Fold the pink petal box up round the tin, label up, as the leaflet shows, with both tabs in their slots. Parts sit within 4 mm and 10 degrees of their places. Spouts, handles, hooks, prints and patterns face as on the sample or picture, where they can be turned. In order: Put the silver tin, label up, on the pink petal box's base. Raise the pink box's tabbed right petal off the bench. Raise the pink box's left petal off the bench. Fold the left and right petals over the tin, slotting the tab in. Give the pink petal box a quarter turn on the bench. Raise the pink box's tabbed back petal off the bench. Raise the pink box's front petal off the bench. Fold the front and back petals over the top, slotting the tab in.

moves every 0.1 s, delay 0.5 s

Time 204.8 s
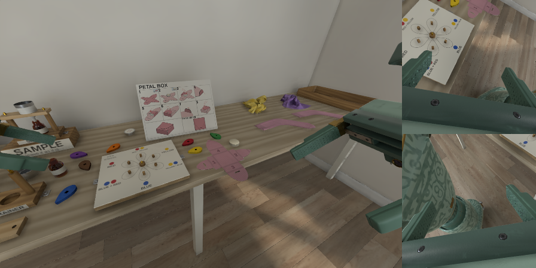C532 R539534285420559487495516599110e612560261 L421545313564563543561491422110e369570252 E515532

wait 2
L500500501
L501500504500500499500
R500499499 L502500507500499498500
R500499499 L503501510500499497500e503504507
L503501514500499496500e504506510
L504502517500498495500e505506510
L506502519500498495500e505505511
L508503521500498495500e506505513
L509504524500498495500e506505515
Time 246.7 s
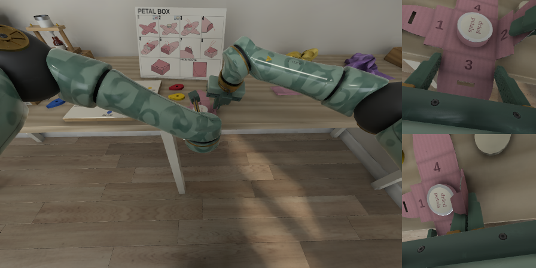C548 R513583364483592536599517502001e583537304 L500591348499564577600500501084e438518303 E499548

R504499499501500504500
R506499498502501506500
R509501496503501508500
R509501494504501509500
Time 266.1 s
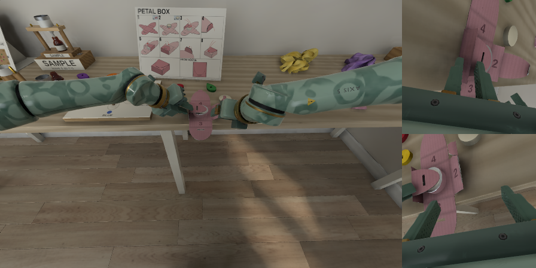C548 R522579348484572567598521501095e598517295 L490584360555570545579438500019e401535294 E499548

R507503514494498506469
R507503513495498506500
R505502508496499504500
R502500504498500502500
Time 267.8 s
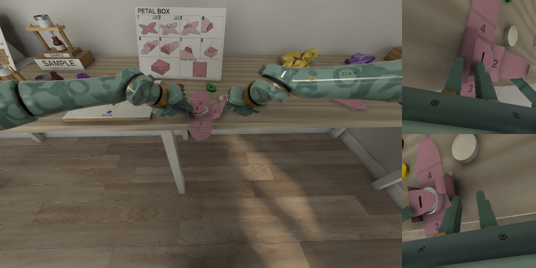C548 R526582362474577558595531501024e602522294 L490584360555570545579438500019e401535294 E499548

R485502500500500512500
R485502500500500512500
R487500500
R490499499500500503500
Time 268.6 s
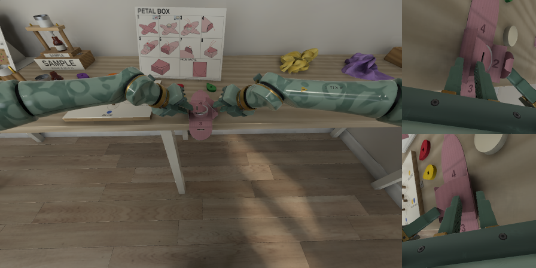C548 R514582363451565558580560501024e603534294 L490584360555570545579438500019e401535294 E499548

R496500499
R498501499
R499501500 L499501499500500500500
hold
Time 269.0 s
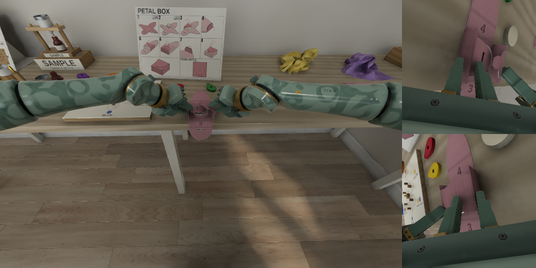C548 R511582363449564558579562501024e602535295 L490584360555570545579438500019e401535294 E499548

hold
hold
R499499499
hold
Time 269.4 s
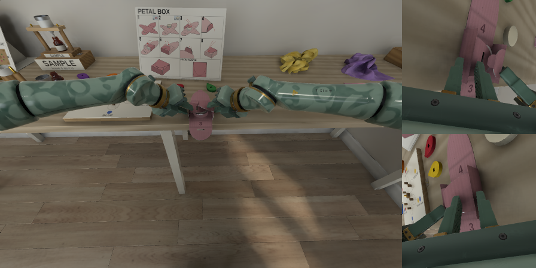C548 R510583363449564558579562501024e600535296 L490584360555570545579438500019e401535294 E499548

R498500500
hold
R499501500
hold
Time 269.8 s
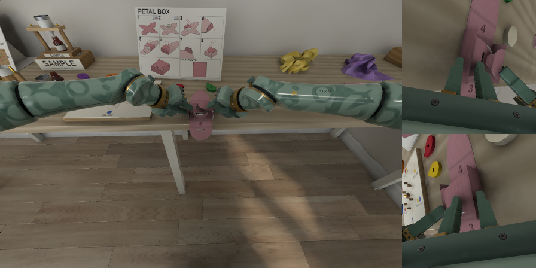C548 R509583363449564558579562501024e600535296 L490584360555570545579438500019e400535294 E499548

R500501499
R500501499
hold
hold
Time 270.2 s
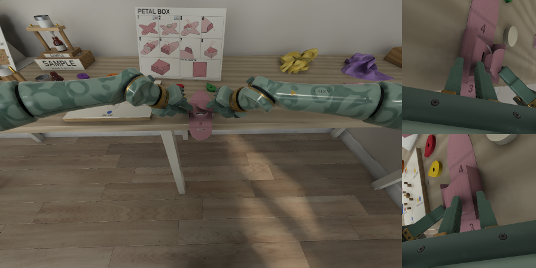C548 R509583363449564558579562501024e600535296 L490584360555570545579438500019e401535294 E499548

R500500500
hold
hold
hold
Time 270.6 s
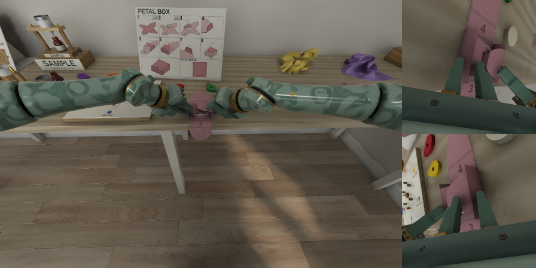C548 R509584363449564558579562501024e600535296 L490584360555570545579438500019e400535294 E499548

hold
L500500500
L500499500
hold
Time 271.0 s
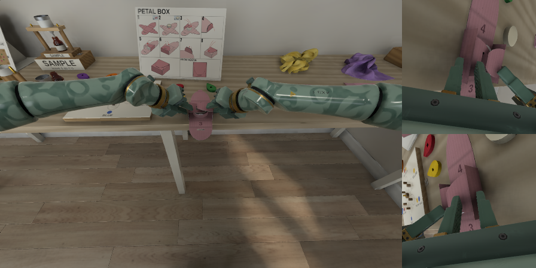C548 R509584363449564558579562501024e600535296 L490584360555570545579438500019e400535294 E499548

L500498499
R500500499
R500501499 L501497500
L501497500
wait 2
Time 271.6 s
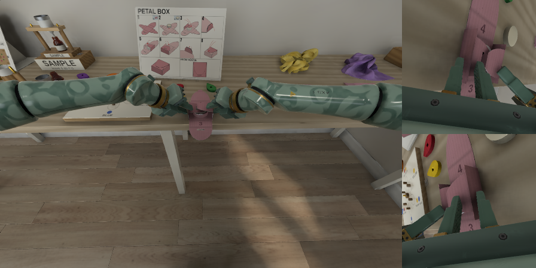C548 R509584363449564558579562501024e600535296 L490584360555570545579438500019e401535294 E499548

R500500500
hold
R500499500 L499498499
R500495499 L499494499
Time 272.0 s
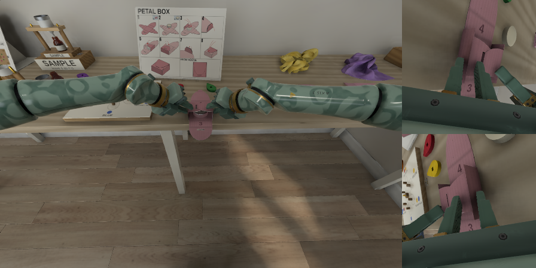C548 R509584363449564558579562501024e600536296 L490583360555570545579438500019e401535294 E499548

R500489496500500499500 L497490499500500501500
R498484489500500496500 L486487497500500505500
R495484484499499493500 L473487495500500510500
R491490485497499488500 L463486494500500513500
R488497489496499484500e474473511 L459486494499500515500
R486500491496499483500e467471512 L456486494499500516500e488473487
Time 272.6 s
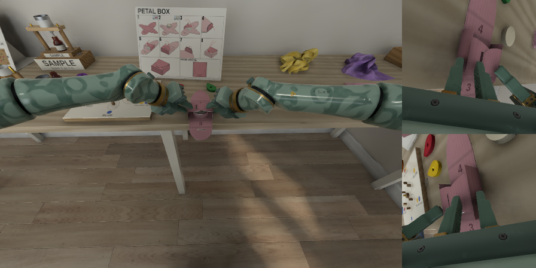C548 R509583363449564558579562501024e600535296 L490582360555570545579439500019e400534294 E499548

R487501492496499483500 L456486494499500516500
R488500491496498482500 L460486494499500515500
R488499491496498482500 L465488494499500513500
R487499492496499483500 L475492496499500510500
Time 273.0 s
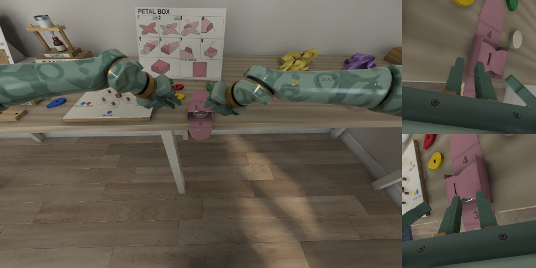C548 R506578358458571556586551500024e597528297 L477576359544578545587451500019e396527291 E499548

R487499492496499483500 L485495497499500506500
R487499492496498483500 L493497499
R487500492497498483500
R483507495498499487500
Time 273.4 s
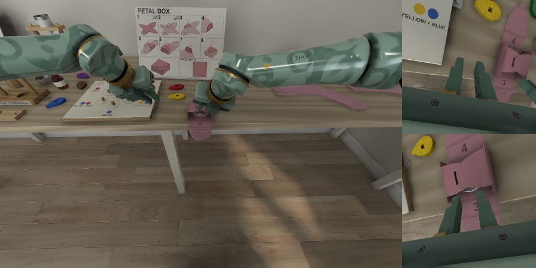C548 R501578354477583551596527500024e583517302 L460571356525586545596472500019e391517285 E499548

R480514499498500492500
R483515501499500496500
R489511502
R495505501
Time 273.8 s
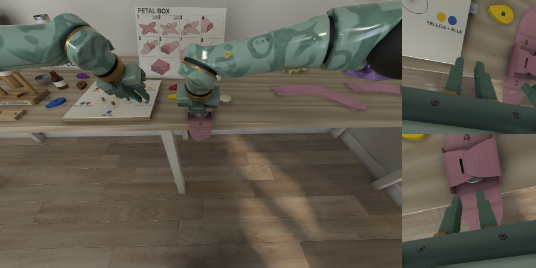C548 R496578351498589546600502501024e566510303 L454569356519588544598479500019e390514283 E499548

hold
hold
R501503505500500502500 L500500499500500500516
R501507510500500503500
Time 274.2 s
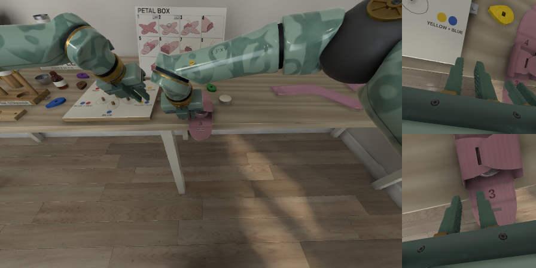C548 R488583350508590544600490501024e550511303 L454569356519588544598479500019e390514283 E499548

R501508511
R501506509500500501500
R500504506
R501503505
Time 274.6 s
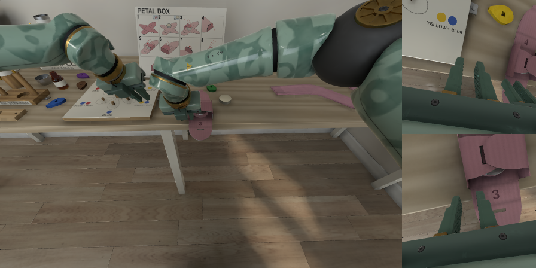C548 R487584351507589544600491502024e549512303 L454569356519588544598479500019e390514283 E499548

hold
hold
hold
hold
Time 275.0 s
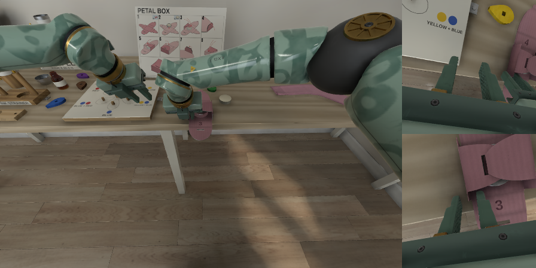C548 R488587356505590544600494502024e549516304 L454569355519588544598479500035e390514283 E499548

R500499500500500500476
hold
hold
hold
R500500499
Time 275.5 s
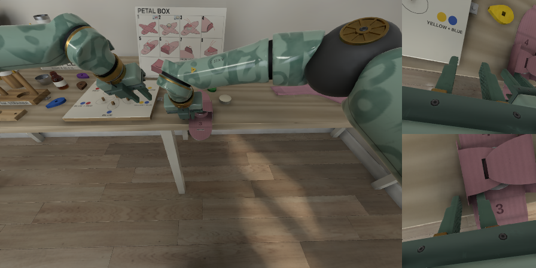C548 R488588357505590544600494502024e549517304 L454569356519588544598479500035e390514283 E499548

hold
hold
R500495499
R500490499
R500487500
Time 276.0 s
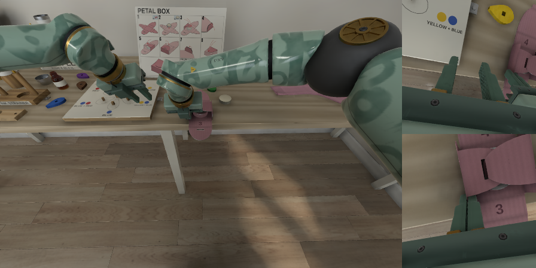C548 R488588357505590544600493502001e549517304 L454569356519588544598479500035e390514283 E499548

R500487500
R500487500
R500488499
R500492499
hold
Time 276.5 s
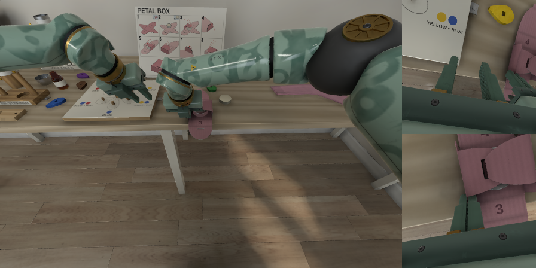C548 R488586356505590544600494502001e549516304 L454569355519588544598479500035e390514283 E499548

hold
hold
R500499499501499500500
R501499499501498500500
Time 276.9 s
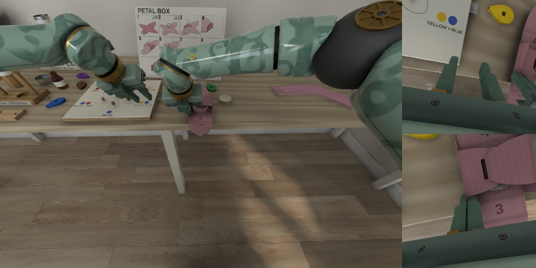C548 R488581357505590544600494502001e549513303 L454569356519588544598479500035e390514283 E499548

R502499498500497500500
R503499497500495500500
R503499497500493500500
R503499497500493501500
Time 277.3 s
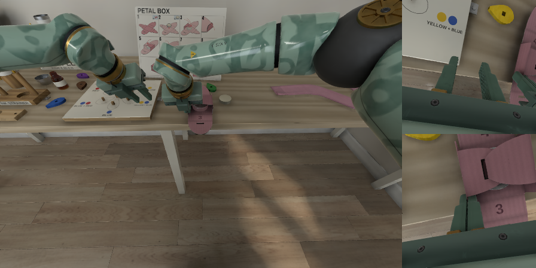C548 R488580357505590544600494502001e549513303 L454569356519588544598479500035e390514283 E499548

R503499496500492501500
R504499497500492500500
R504499497500492500500
R504499497500493500500
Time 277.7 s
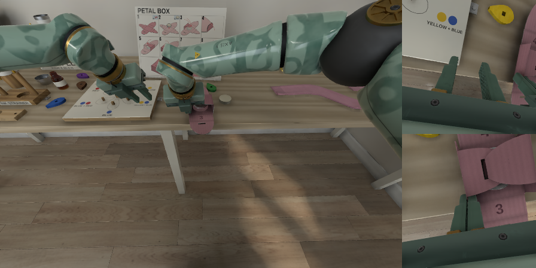C548 R489580356502590544599493508001e552512303 L454569356519588544598479500035e390514283 E499548

R504499497500493500500
R505499497500492500500
R504500497501492500500
R504500498501492500500
